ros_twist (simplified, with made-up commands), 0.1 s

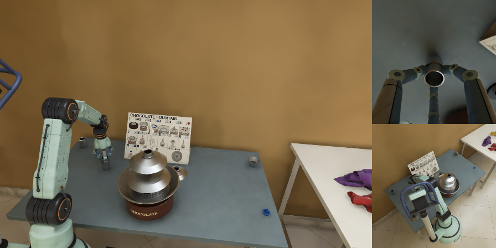R 462 5 77, 0 0 -100, 1 -100 0, 34, tips 0 -24 146, 22 13 146, -22 12 146. Base. Camera -596 -556 913, 88 7 -47, 10 -99 4

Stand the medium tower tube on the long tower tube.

twist: {linear: {x: -0.007, y: -0.008, z: 0.060}, angular: {x: 0.00, y: 0.00, z: 0.00}}
gripper: {position: 0.020}
thumb: {thumb_x: 0.000, thumb_y: 0.000, thumb_z: 0.000}
index: {index_x: 0.004, index_y: 0.003, index_z: 0.010}
middle: {middle_x: 0.008, middle_y: 0.010, middle_z: 0.000}
cmd_vel: {linear: {x: 0.000, y: 0.000}, angular: {z: 0.00}}
